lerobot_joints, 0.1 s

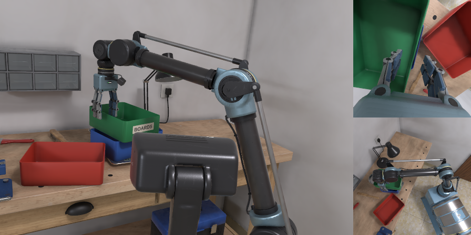R joints -76 23 82 -1 90 14, 443 706 202, 1 0 -100, -88 47 -1, 60. Camera -620 128 540, 93 24 -27, 27 -96 9
{"j1.pos": -75.8, "j2.pos": 22.5, "j3.pos": 82.3, "j4.pos": -1.2, "j5.pos": 89.9, "j6.pos": 14.2, "grip.pos": 50}

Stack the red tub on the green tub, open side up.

{"j1.pos": -77.4, "j2.pos": 23.0, "j3.pos": 77.2, "j4.pos": -1.2, "j5.pos": 89.4, "j6.pos": 12.2, "grip.pos": 50}
